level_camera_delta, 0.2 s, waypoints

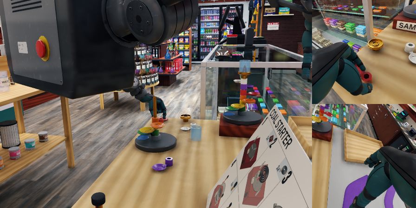R 371 97 658, 0 100 0, 70 0 71, 96, tips 15 -12 123, 21 106 124, 4 106 125, -13 107 122. L 11 407 1317, 27 91 -31, -75 0 -66, 20, tips 15 -22 124, 15 -72 125, 6 -43 74, -10 -40 65. Base. Camera 437, -1 25 97, 100 2 0

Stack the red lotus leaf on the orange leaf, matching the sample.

R500500500 L502505499500500500486t500490500i500509501m499500500r500500500
